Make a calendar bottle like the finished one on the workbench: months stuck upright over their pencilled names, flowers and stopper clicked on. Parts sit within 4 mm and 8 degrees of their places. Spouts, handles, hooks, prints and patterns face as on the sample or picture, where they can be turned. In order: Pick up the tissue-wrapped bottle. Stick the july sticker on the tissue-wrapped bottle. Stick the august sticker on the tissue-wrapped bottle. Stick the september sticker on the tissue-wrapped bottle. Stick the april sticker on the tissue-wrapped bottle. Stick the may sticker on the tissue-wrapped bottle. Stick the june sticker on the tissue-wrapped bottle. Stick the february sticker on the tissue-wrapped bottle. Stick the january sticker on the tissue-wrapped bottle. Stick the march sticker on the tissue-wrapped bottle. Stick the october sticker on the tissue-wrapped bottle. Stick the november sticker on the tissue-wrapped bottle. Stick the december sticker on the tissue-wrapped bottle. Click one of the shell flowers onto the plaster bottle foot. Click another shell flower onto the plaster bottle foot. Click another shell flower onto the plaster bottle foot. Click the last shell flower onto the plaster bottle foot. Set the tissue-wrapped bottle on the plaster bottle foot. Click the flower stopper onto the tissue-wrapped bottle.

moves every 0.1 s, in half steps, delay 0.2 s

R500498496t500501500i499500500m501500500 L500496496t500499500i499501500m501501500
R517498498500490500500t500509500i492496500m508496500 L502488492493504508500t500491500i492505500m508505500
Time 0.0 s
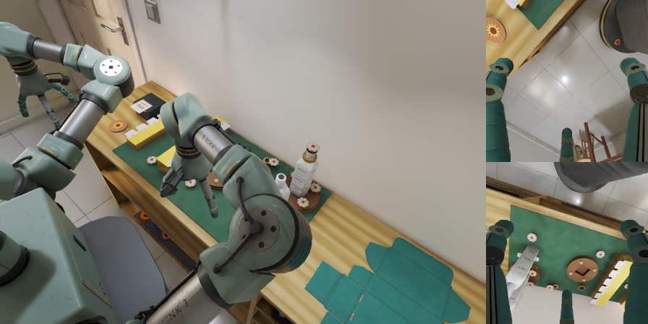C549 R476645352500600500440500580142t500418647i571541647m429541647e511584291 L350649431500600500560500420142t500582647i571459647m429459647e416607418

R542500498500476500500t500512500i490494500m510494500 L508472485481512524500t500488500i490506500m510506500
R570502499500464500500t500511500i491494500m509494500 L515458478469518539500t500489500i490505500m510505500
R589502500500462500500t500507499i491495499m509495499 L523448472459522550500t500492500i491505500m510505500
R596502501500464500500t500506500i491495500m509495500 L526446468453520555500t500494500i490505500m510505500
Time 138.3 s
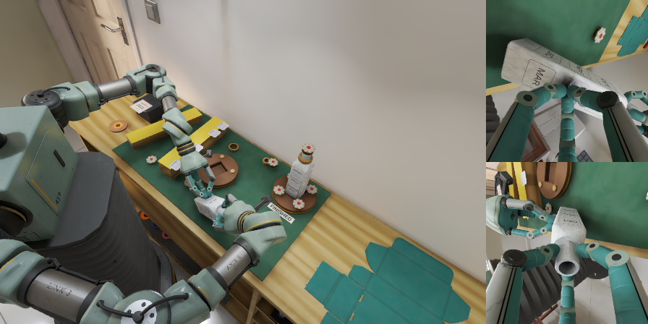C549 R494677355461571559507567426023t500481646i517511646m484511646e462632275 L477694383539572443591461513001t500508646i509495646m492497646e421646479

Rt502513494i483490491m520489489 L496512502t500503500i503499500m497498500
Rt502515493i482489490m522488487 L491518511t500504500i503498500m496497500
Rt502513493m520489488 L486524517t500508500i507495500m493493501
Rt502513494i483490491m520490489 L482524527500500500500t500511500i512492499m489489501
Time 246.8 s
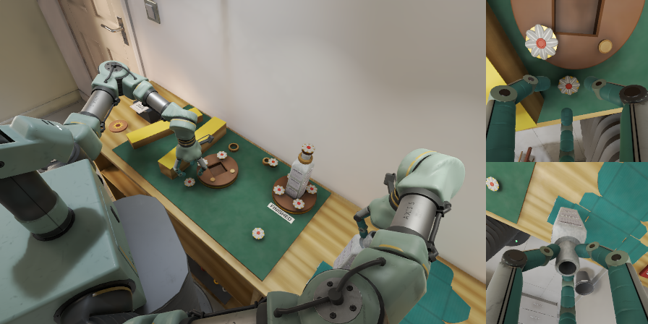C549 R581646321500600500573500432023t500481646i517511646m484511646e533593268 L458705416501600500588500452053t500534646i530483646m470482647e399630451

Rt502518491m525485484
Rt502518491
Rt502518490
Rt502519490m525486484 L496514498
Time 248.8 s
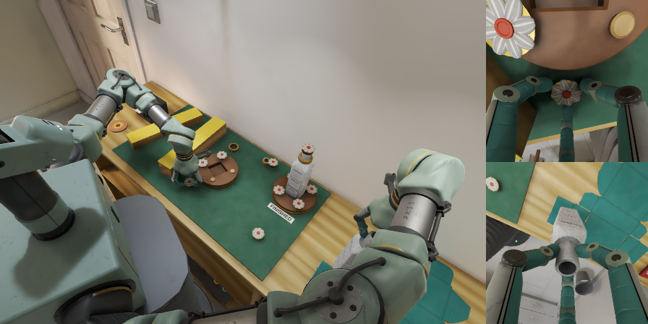C549 R581646321500600500573500432023t500481646i516511646m483511646e533593268 L456717414499600500586501449039t500527647i525485646m477486647e401636451

Rt502518491 Lt500495498i493504498m506504497
Rt502518491 Lt500492497i489506496m510507495
Rt502518490i475485484 L499494498
Rt502518490 L499486498
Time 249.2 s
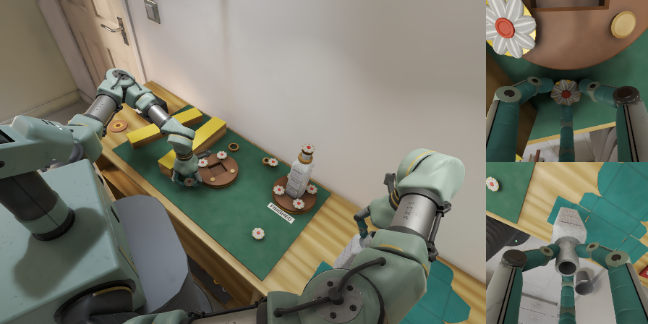C549 R581646321500600500573500432023t500481646i516511646m483511646e533593268 L456718415499600500586501449037t500526646i524486646m478487646e401636451

Rt502518490 L499474498m510505496
Rt502518491 L499462498t500492497
Rt502518491 L513448498500504500500
Rt502518491 L538436498500508500500
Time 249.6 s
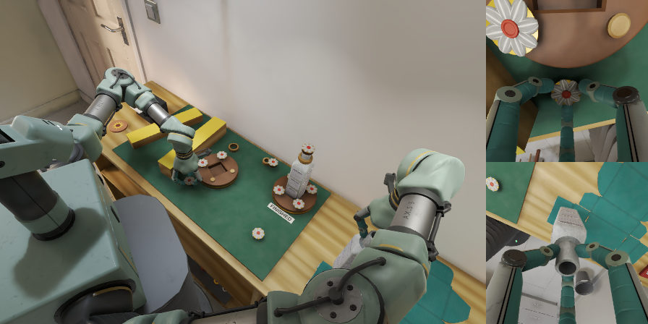C549 R581646321500600500573500432023t500481646i516511646m483511646e533593268 L456714415500600500586500449037t500526646i524486646m478487646e400634451

Rt502518491 L570436499500514500500e564460494
Rt502519490 L599444498500516500500e596460486
Rt502519490 L604464498500518500500
Rt502518490 L589486498500516500500
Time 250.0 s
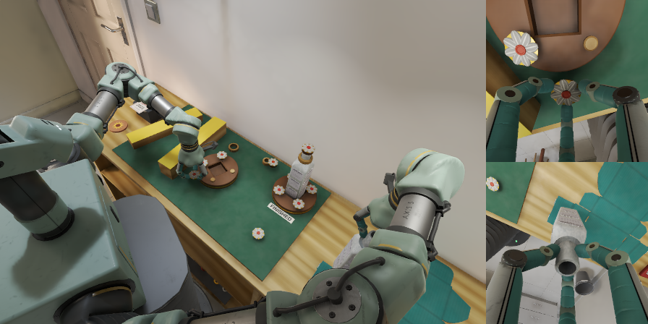C549 R580646321500600500573500432023t500481646i516511646m483511646e533593268 L467704415500600500582500443036t500526646i524486646m478487646e409628450

Rt502518490 L558502498502512499500
Rt502518490
Rt502518491 L506500498
Rt502518491
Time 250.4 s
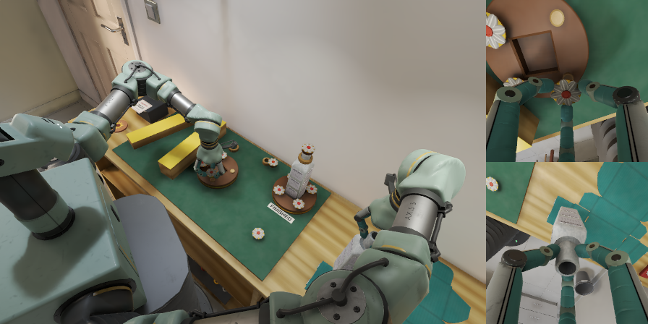C549 R581646321500600500573500432023t500481645i516511646m483511646e533592268 L479703415499600501577501437036t500526646i524486646m478487646e420626448

Rt502518491
Rt502518491
Rt502519491 L499504498499504498500t500484493i480513490m520511490
Rt502519490 L499514498499510498500t500474486i469519479m531518479
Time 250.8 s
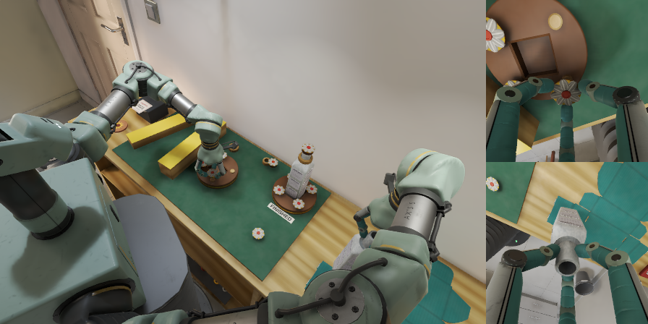C549 R581646321500600500573500432023t500481646i516511646m483511646e533592268 L479703414500600501577501437036t500526646i524486646m478487646e420626448

Rt502519490 L498524497499510498500t500471484i465521475m535520475
Rt502519490 L496526498t500471484
Rt502519490m525487484 L496524498500502500500i465521475
Rt502519490 L497520500m533520476
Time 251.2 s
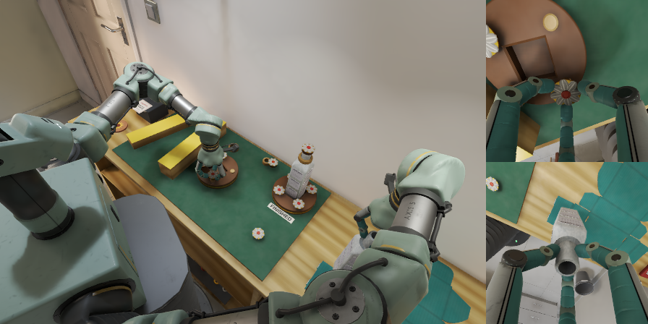C549 R581646321500600500573500432023t500481646i516511646m483511646e533592268 L479707414500600500574500433034t500525645i524486645m480488645e420628448

Rt502519490 L499516498
Rt502519490i476486484 L499516498
Rt502519490 L499516498
Rt502519490 L500516500
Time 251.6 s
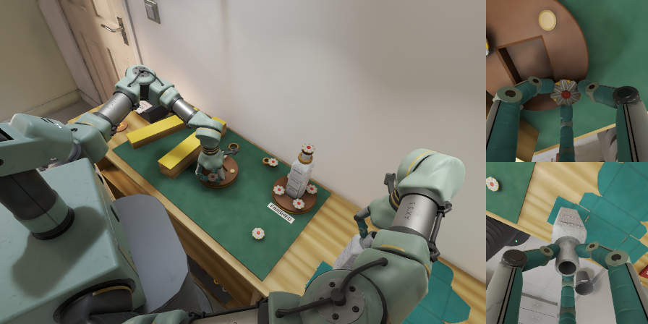C549 R581646321500600500573500432023t500481646i516511646m484511646e533592268 L479710414500600500574500433034t500525645i523486645m480488645e421630448

Rt502519490 L500516500
Rt502519490 L500516500
Rt502519490 L500510500
Rt502519490 L498502501
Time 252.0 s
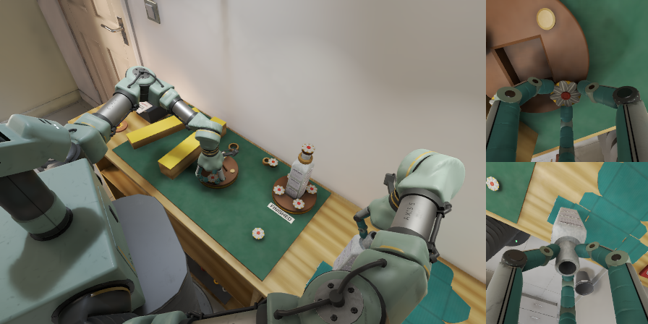C549 R580646320500600500573500432023t500481646i517511646m484511646e533592268 L479711414501600500574500433034t500524645i523486645m479487645e421631448

Rt502519490 L498498501
Rt502519490
Rt502519490 Li466521477m534520475
Rt502519490
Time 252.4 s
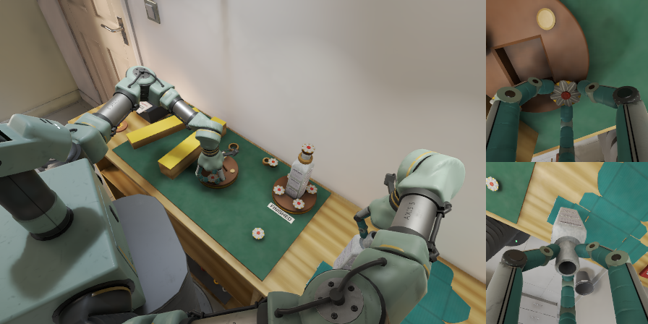C549 R581646321500600500573500432023t500481646i517511646m484511646e533593268 L479711414500600500574500433034t500524645i523486645m479488645e421631448

Rt502519490
Rt502519490 Lt500473486i467520478m533519477
Rt502519490 L500498500t500486494i483511492m518510491
Rt502519490m525486484 L500496500t500501500i500500501m500500501
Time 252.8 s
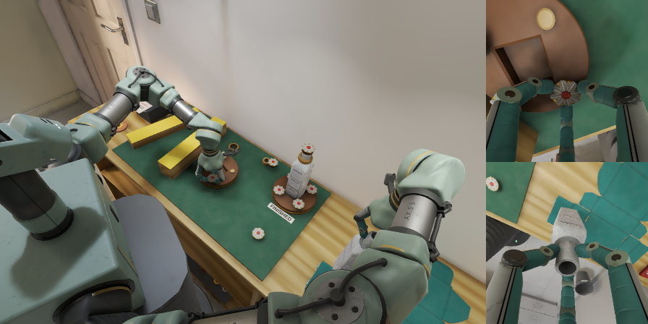C549 R581646321500600500573500432023t500481646i517511646m484511646e533592268 L479711414500600500574500433034t500524645i523486645m479488645e421631448

Rt502519490 L500494500t500502500i501499500m499500500
Rt502519490 L500494500t500502500i502499500m498499500
Rt502519490 L499482498t500503500i503499500m498499500
Rt502519490 L499466498t500505500i505498500m495497500
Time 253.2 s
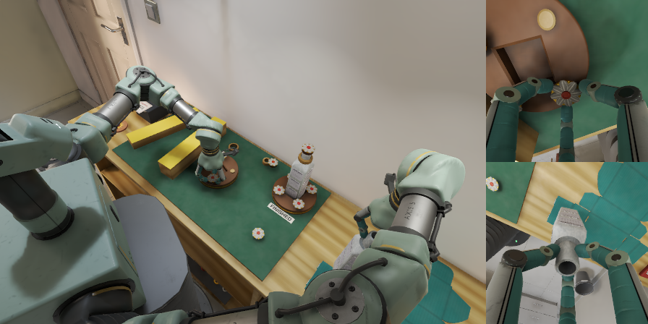C549 R581646321500600500573500432023t500481646i517511646m484511646e533592268 L479710414500600500574500433040t500527645i525484646m476486646e421631448

Rt502519490 L508454484t500506501i503499501m494497500
Rt502519490i475486484 L525454463i502499501
Rt502519490 L547462435i501500501
Rt502519490 L563478416i501500500m499500500
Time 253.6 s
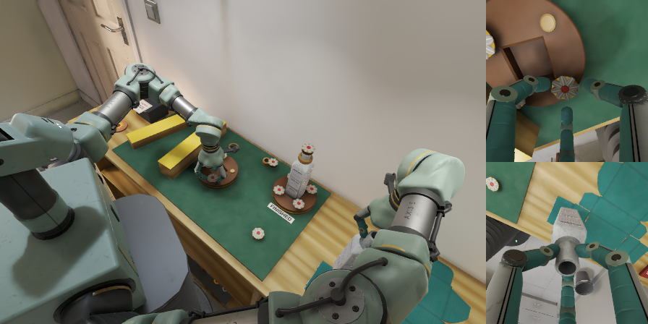C549 R581646321500600500573500432023t500481646i516511646m484511646e533592268 L481704412501600500574500433051t500533646i529483646m471483646e423627447

Rt502519490 L574488404t500501500
Rt502519490 L576496400
Rt502519490 L575498398
Rt502519490 L575500398
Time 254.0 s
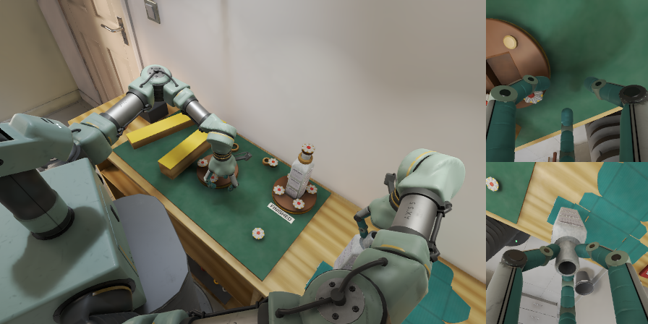C549 R581646321500600500573500432023t500481646i516511646m483511646e533592268 L494702397500600500574500433053t500534646i530483647m470483646e441627440

Rt502519490 L576500400
Rt502519490 L576502400
Rt502519490 L574504401
Rt502519490 L573506402
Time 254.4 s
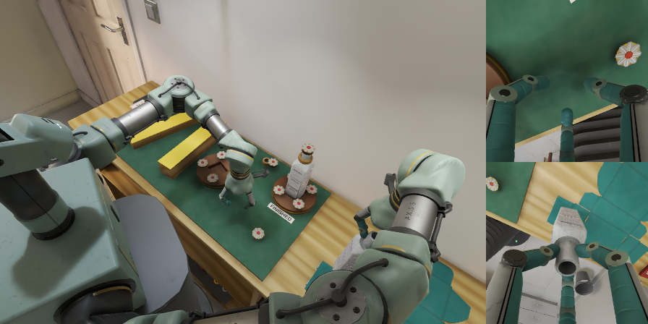C549 R581646321500600500573500432023t500481646i516511646m483511646e533592268 L508702379500600500574500433053t500534646i530483647m470483646e459628427

Rt502519490 L566512414
Rt502519490 L552518431
Rt502519490 L530518456
Rt502519490 L512510479
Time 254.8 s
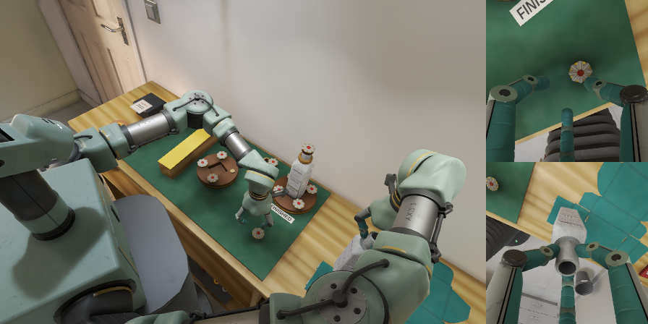C549 R581646320500600500573500432023t500481646i516511646m483511646e533592268 L520704363500600500574500433053t500534646i530483647m470483646e472631412

Rt502519490
Rt502519490i476486484
Rt502519490
Rt502519490
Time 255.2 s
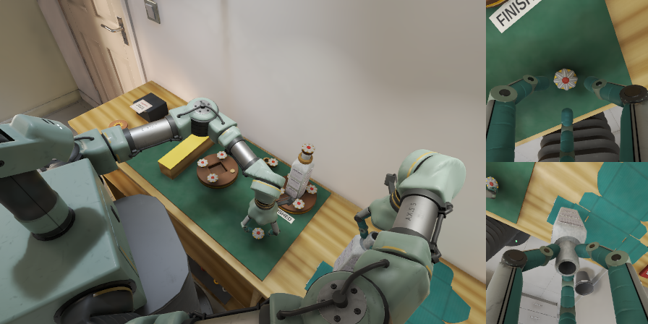C549 R581646321500600500573500432023t500481646i516511646m483511646e533592268 L522706360500600500574500433053t500534646i530483647m470483646e474632409

Rt502519490m524486484
Rt502519490 L496502501
Rt502519490i475485484 L494518502
Rt502519490 L494534502
Rt502519490 L494546502
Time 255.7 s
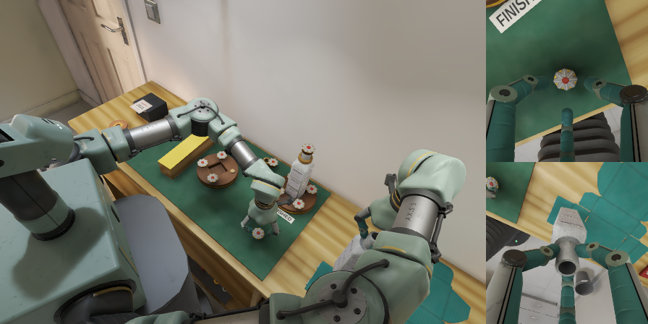C549 R581646320500600500573500432023t500481646i516511646m483511646e533592268 L522707360500600500574500433053t500534646i530483647m470483646e474633409

Rt502519490 L494546502
Rt502519490 L496538501
Rt502519490 L496528501
Rt502519490 L498514501
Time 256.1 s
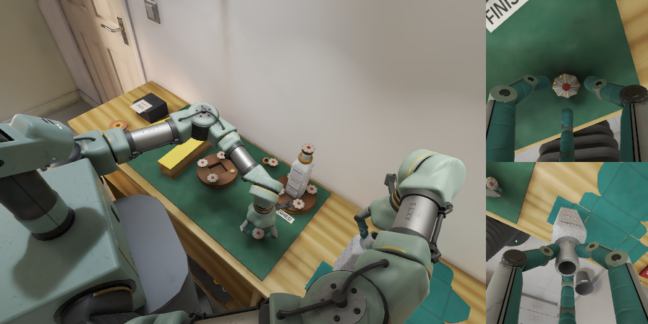C549 R581646320500600500573500432023t500481646i516510646m483511646e533592268 L522715360500600500574500433053t500534646i530483647m470483646e474638409

Rt502519490 L496506501
Rt502519490
Rt502519490 Li499500500
Rt502519490 Lt500496500i496503500m504502500
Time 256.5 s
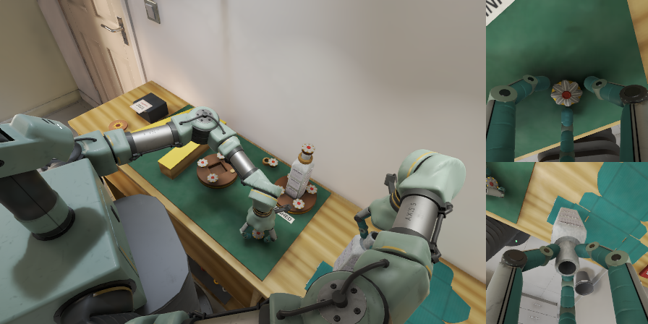C549 R581646320500600500573500432023t500481646i516510646m483511646e533592268 L522718360500600500574500433053t500534646i530483647m470483646e474640408

Rt502519490 L498496501498500501500
Rt502519490 Lt500496500i496503500m504502500
Rt502519490 Lt500496500i496502500m504502500
Rt502519490 Lt500496500i496502500m504502500
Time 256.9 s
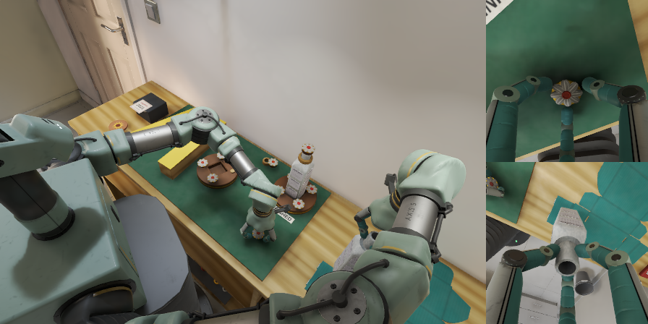C549 R581646320500600500573500432023t500481646i516510646m483511646e533592268 L522718360500600500574500433044t500530646i526485647m473485646e474640408

Rt502519490m524487485 Lt500496500i496502500m504502500
Rt502519490 Lt500501500i499500500m500500501
Rt502519490 Lt500497499i495503498m504502498
Rt502519490i476486484 L496498501t500494497i491505496m509505496
Rt502519490 Lt500493498i491505496m509506496
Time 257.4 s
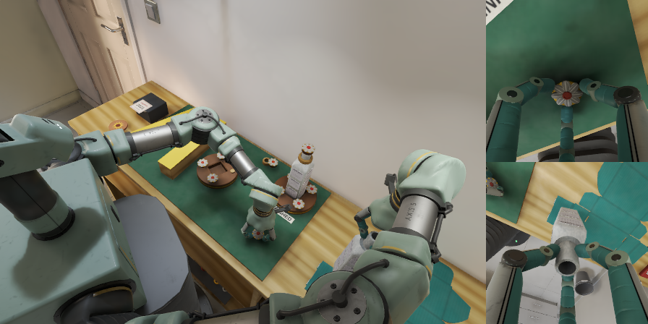C549 R581646320500600500573500432023t500481646i516510646m483511646e533592268 L522718360500600499574500433040t500528646i523487647m475486647e474640408

Rt502519490i475486484 L496494501t500495499i493504498m506504498
Rt502519490 L497486500t500494498i492504497m508505497
Rt502519490 L497474500t500493498i491505497m509505497
Rt502519490 L497462500
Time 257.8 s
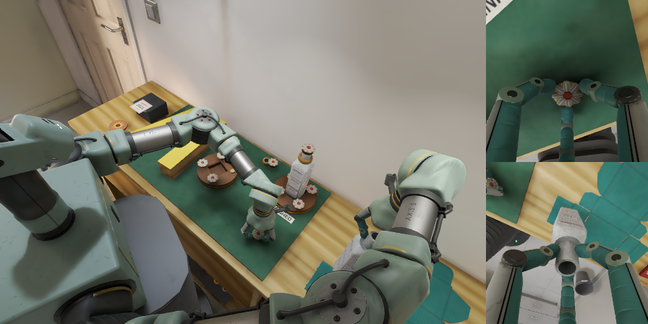C549 R581646320500600500573500432023t500481646i516511646m483511646e533592268 L522717360500600499574500433037t500527646i522487646m476487646e474639409

Rt502519490 L490452517500498500500
Rt502519490 L481448543500496500500t500492497i491505496
Rt502519490 L470452575500494500500
Rt502519490 L463464600500494500500
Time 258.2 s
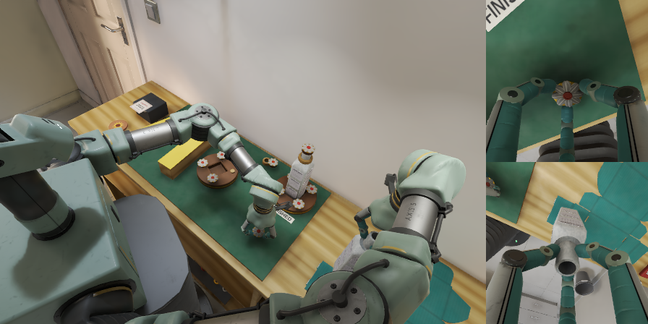C549 R581646320500600500573500432023t500481646i516511646m483511646e533592268 L521711362500600500574500433037t500527646i522488646m476487646e472634411

Rt502519490 L456472614500494500500m510506496
Rt502519490 L455478620500494500500
Rt502519490 L455480620500494500500
Rt502519490 L455484620500494500500
